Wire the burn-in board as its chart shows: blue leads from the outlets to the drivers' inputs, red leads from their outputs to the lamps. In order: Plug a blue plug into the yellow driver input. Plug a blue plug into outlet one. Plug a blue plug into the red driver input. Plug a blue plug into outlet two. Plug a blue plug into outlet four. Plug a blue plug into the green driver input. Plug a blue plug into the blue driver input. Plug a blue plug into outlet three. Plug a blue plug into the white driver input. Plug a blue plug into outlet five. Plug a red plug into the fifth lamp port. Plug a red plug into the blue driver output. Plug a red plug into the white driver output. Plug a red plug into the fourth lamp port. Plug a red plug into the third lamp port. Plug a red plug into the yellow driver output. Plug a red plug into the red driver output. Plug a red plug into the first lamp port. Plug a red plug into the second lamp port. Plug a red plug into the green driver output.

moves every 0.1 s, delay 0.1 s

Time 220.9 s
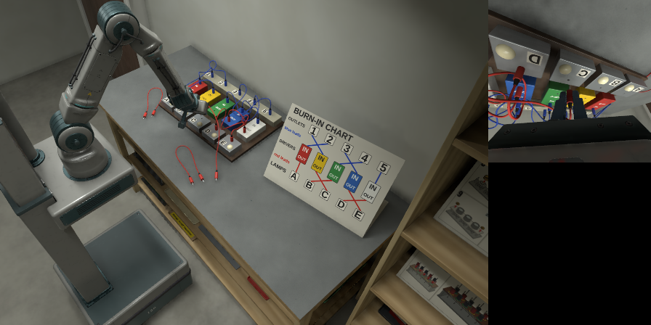C549 R452771554517581557404500528011e409643506

R500508500
R500507500
R500505500
hold
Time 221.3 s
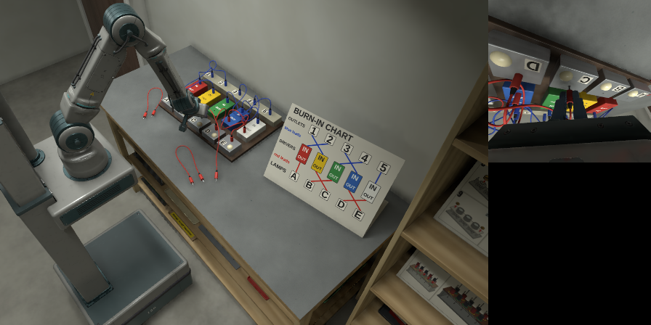C549 R452775554517581557404500529011e412646508

hold
hold
R500504500
R500508500
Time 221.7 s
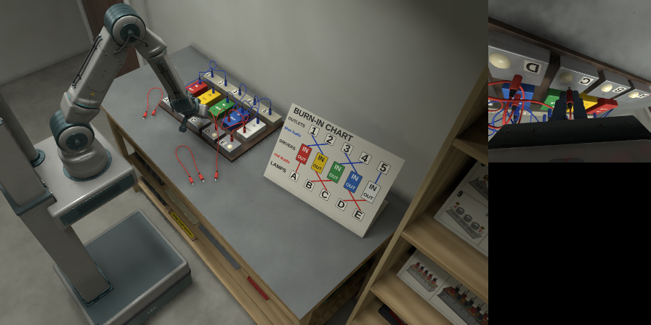C549 R452775554517581557404500529011e412646508

R500510500
R500512501
hold
hold
